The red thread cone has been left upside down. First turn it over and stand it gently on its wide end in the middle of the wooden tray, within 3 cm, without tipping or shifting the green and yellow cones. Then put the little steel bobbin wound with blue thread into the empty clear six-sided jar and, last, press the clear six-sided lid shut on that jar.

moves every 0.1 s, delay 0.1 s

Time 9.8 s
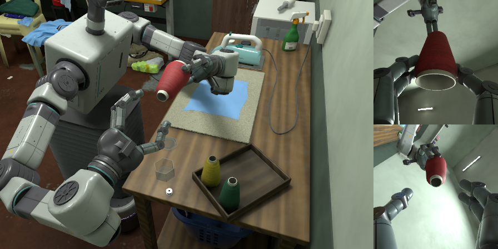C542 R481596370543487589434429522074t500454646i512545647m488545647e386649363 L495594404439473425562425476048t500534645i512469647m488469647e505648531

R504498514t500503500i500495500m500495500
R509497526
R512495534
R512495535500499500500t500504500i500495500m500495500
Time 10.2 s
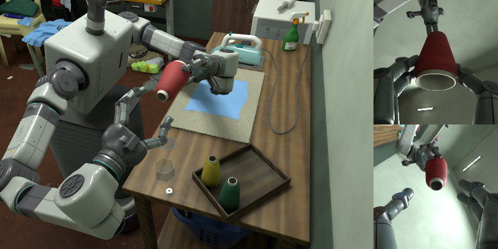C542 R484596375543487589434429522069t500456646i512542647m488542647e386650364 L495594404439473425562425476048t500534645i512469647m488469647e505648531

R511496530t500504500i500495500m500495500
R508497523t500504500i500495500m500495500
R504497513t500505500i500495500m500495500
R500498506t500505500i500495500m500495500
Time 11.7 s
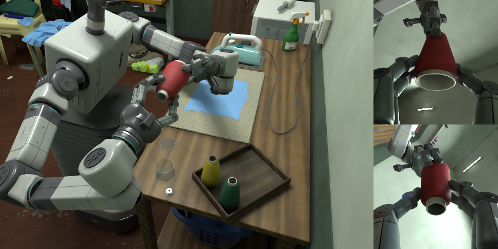C542 R489594388543487590433428521036t500473645i512526646m488526646e388652364 L495594404440473425562425476048t500534645i512469647m488469647e505648531

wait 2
Lt500490498i500508498m500509498
Lt500499500i500501500m500501500
Lt500501500i500499500m500499500
Lt500501500i500498500m500498500
Lt500502500i500498500m500498500
Lt500502500i500498500m500498500
Lt500509500i500490500m500490500
Lt500513500i500485500m500486500
Lt500510500i500487500
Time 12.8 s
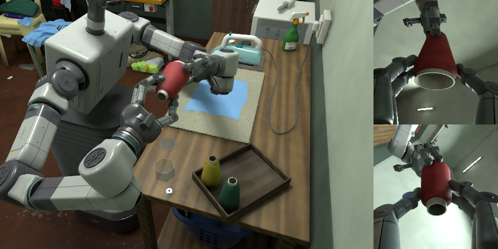C542 R489594388543487590433428521036t500473645i512526646m488526646e388652364 L495594404439473425562425476062t500541645i512462647m488462647e505648531

Li500493500
hold
hold
L503500507
L512504517
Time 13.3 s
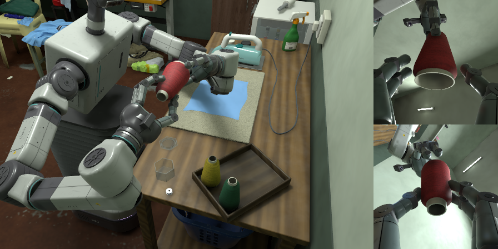C542 R489594388543487590433428521036t500473645i512526646m488526646e388652364 L495594404439473425562425476079t500549645i512452647m488453647e505648531

R502501503497500500500 L520505529
R509507504493500502500 L526504538499500500500
R514512505489500504500 L525493542e511500529
R518515505486500505500 L519478542
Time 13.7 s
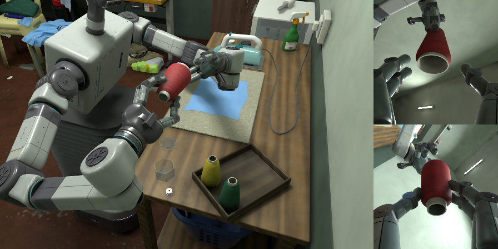C542 R491596388543491590434429524036t500473645i512526646m488526646e390651364 L503596414440473425562425477079t500549645i512452647m488453647e508651540

R520517506483500505500 L513465541
R521519506482500505500 L511460539
R522521506482500506500 L512459538
R524521506481500506500 L511460537
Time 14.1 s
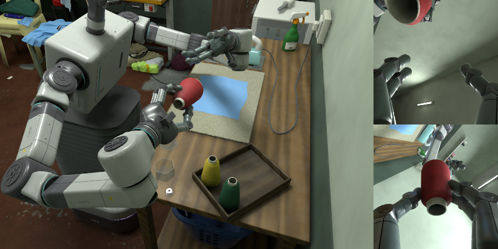C542 R499604390542514590439432540036t500473645i512526646m488526646e399648363 L510585430440473425562425477079t500549645i512452647m488453647e512646551

R524520507481500506500 L509466533
R523519507482500506500 L507472528
R523520507482500506500 L504479520
R523520507482500506500 L502489510
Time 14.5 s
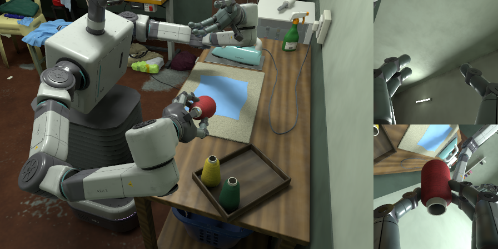C542 R509615392539541582444439557036t500473645i512526646m488526646e411644365 L514571443440473425562425477079t500549645i512452647m488453647e515639559

R523520507481500506500
R523520507481500506500
R523520508481500506500
R523520508482500506500
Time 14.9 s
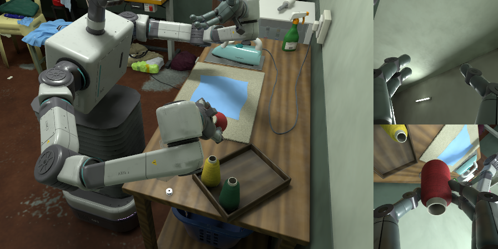C542 R519625394534564569448452571036t500473645i512526646m488526646e422639368 L515569445440473425562425477079t500549645i512452647m488453647e515638560

R523520508482500506500
R523520507481500505500
R523520507481500505500
R524521508482500506500
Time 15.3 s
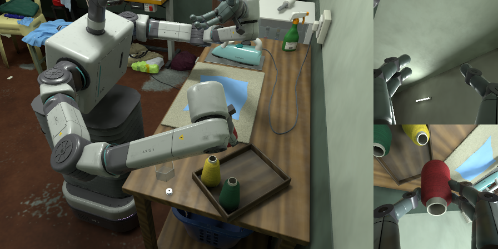C542 R529634396527582549452467581036t500473645i512526646m488526646e432633372 L515569446440473425562425477079t500549645i512452647m488453647e515638560

R523521508482500506500
R523521508482500505500
R523523508482500505500
R522530508482500505500
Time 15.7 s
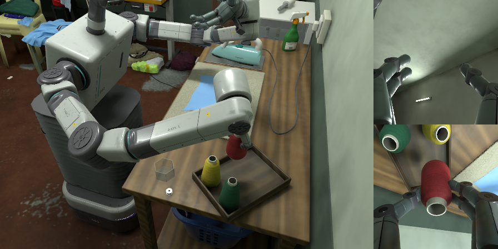C542 R539644398520594527453485587036t500473645i512526646m488526646e442629378 L515569446440473425562425477079t500549645i512452647m488453647e515638560

R517536507486500504500
R509539504492500502500
R503536502
R499529500499501500500
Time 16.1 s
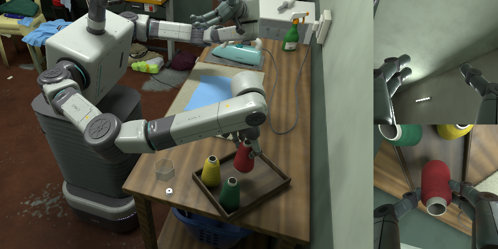C542 R547659400514599508453499588036t500473645i512526646m488526646e449629384 L515569446440472425562425477079t500549645i512452647m488453647e515638560

R498519501
hold
R499500502
hold
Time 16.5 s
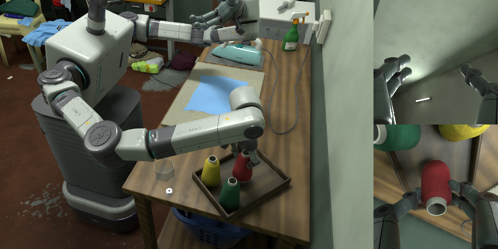C542 R547669400514599507454500589036t500473645i512526646m488526646e447633383 L515569445440473425562425477079t500549645i512452647m488453647e515638560

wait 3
R499497501
hold
hold
R499498501
hold
R499499501
R499503501
